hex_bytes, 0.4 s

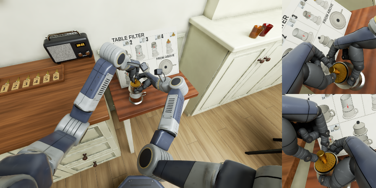R -26 509 467, -82 57 -4, -5 0 100, 52, tips 14 13 124, 24 79 125, 6 80 125, -10 43 56, -22 42 51. L -33 464 469, 0 100 0, -41 0 -91, 5, tips 15 -33 124, 15 -60 125, 7 -45 65, -10 -42 58, -22 -41 53. Base. Camera 631, 0 78 62, 100 0 0

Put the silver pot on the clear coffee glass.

8008008008008008009D98008008008008008008008008008008008008008008007FD7FE8D1800800800FFF800800800800800800800800800800800800800800800800800800
